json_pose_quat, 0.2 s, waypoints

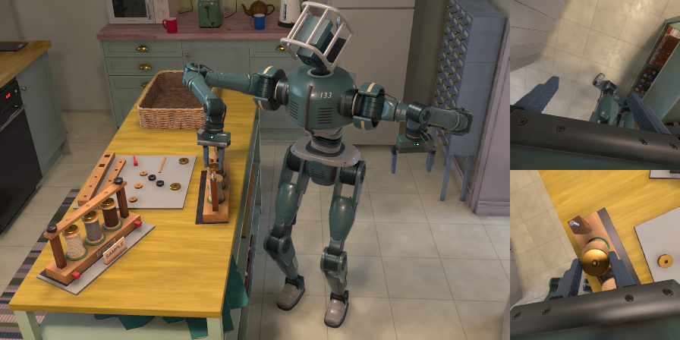R 514 -207 190, 24 6 -97, 25 -97 0, 43. L 289 441 219, 0 1 -100, 48 -87 -1, 110. Base. Camera 1911 735 1179, -75 -41 -52, -47 88 -3
{"right": {"position": [0.514, -0.207, 0.190], "rotation": [0.015, -0.984, -0.123, -0.124], "gripper": 0.043}, "left": {"position": [0.289, 0.441, 0.219], "rotation": [0.005, -0.968, -0.250, -0.003], "gripper": 0.110}, "base": [0.000, 0.000, 0.000]}

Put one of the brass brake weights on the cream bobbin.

{"right": {"position": [0.514, -0.207, 0.167], "rotation": [0.016, -0.984, -0.123, -0.125], "gripper": 0.028}}
